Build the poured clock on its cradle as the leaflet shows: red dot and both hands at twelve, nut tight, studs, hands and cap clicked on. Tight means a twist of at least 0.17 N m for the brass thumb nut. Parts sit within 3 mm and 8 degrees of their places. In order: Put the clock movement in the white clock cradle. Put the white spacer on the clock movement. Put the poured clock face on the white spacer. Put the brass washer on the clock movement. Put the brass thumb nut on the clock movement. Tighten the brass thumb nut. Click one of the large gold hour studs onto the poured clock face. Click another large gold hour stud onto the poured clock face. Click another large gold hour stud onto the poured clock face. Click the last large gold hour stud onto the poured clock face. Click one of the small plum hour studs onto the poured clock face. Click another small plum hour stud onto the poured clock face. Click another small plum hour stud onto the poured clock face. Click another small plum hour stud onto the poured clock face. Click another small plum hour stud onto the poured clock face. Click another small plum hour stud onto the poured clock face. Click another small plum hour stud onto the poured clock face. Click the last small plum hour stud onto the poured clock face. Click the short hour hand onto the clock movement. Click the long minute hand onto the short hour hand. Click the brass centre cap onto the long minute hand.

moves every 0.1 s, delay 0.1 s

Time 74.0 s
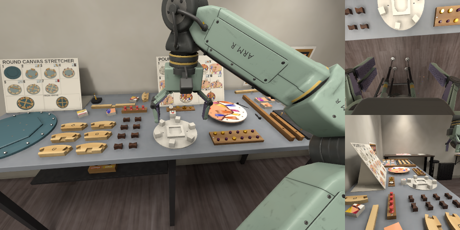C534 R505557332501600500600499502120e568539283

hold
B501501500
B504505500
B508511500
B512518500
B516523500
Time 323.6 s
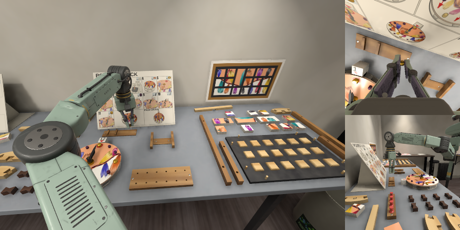C534 R446601392500600500592500540009e435555304

R484476466
R478489454
R476496450e471494451
R477501449e474495450
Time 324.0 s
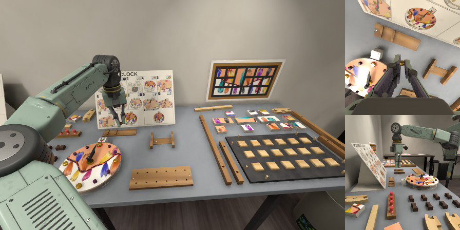C534 R438594376500600501592500540009e425551288

R476501448e477497449
R477501449e481499451
R476501449e484501449
R476501449e487503450
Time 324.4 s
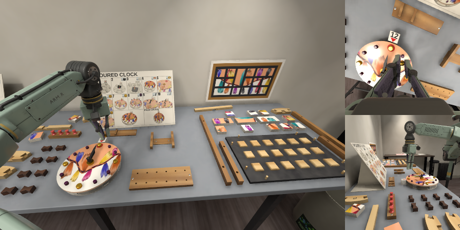C534 R428594355500600501592500540009e416550266

R478502452e491503453
R483507463
R490512477
R495511489
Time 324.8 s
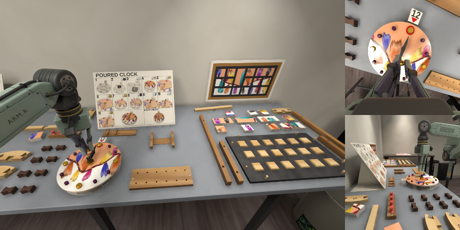C534 R421596340500600501592500540009e413552251

hold
hold
hold
R500501500
hold
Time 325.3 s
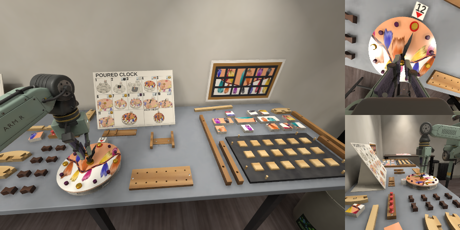C534 R421598339500600500592500540009e413552250

hold
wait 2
R500502500
R500505499
R500506499
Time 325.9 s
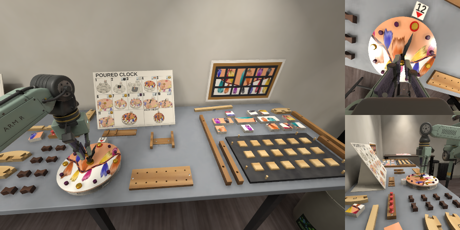C534 R421598339500600500592500540009e413553250

R500506500
hold
hold
hold
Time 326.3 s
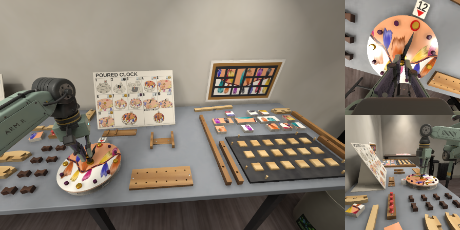C534 R421600338500600500592500540009e412554250

R500500500
hold
hold
R500500501
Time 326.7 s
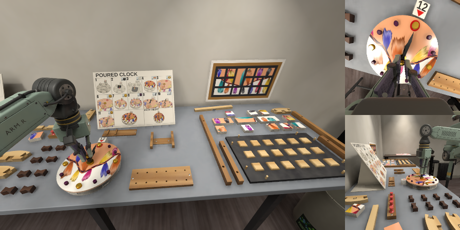C534 R421600338500600500592500540009e412554250

hold
hold
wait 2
R500501500
hold
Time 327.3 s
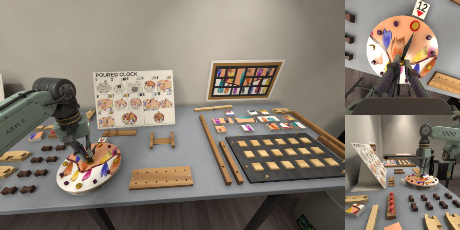C534 R421600339500600500592500540009e413554250

R500501499
hold
R500500500
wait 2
R500502500
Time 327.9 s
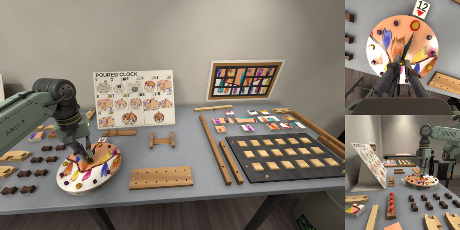C534 R421600338500600500592500540009e412554250

R500505500
R500506500
R500508500
R500508500
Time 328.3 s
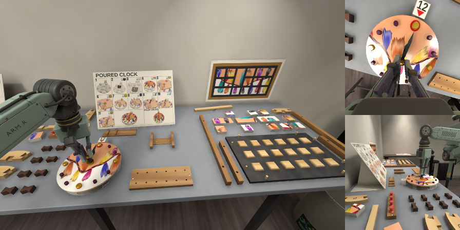C534 R421601339500600500592500540009e412554250

R500507500
R500503500
R500498500e502494500
R500497500e501496500
Re501497500
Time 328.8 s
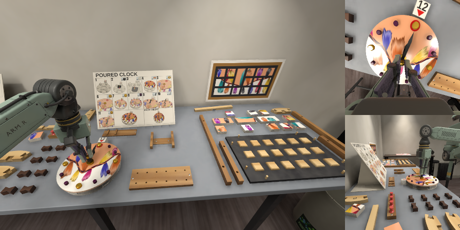C534 R421601338500600500592500540009e413553249

hold
hold
hold
R500500500
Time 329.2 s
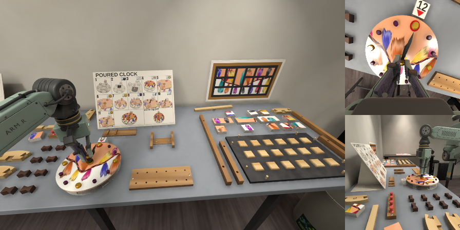C534 R421600338500600500592500540009e413553249

R500501500500500500515
R500501500
hold
hold
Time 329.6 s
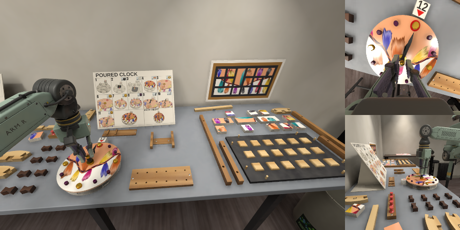C534 R421601339500600500592500540023e413553250

hold
hold
R500488500
R504476500500500500526
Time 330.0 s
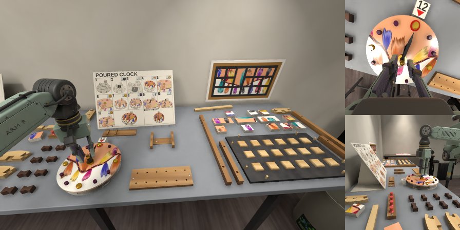C534 R421599338500600500592500540024e413553250

R519471499
R536476498e507482503
R547484498e507482505
R551489499e503494511
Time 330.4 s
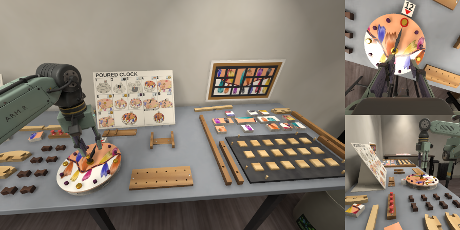C534 R433589338500600500592500540046e415546251

R552492499e500504516
R552492498
R552492498
R551492498e506494521
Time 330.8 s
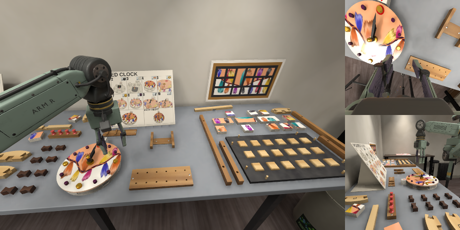C534 R455586337500600500592500540050e417545258

R541494499e503502522
R530496499e502504518
R517498499e501502510
hold
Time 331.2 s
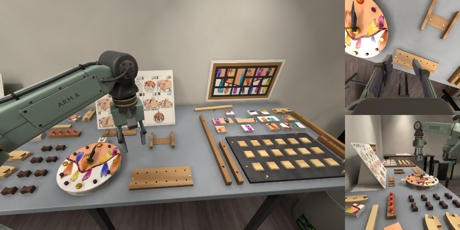C534 R468584336500600500592500540050e418545265

hold
R499500500500500500500
hold
hold
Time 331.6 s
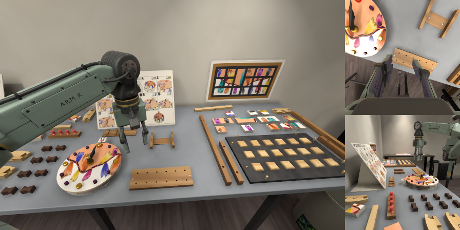C534 R468584336500600500592500540050e418546265

hold
hold
hold
hold
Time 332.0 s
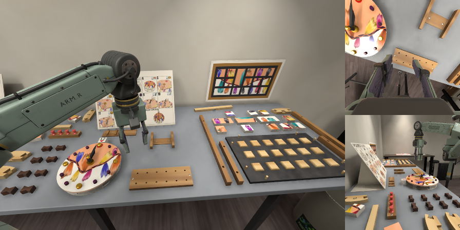C534 R468584336500600500592500540050e418545265

hold
hold
hold
hold
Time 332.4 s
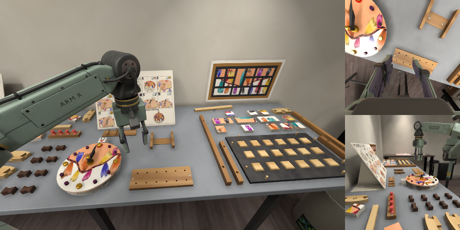C534 R468584336500600500592500540050e418545265

done
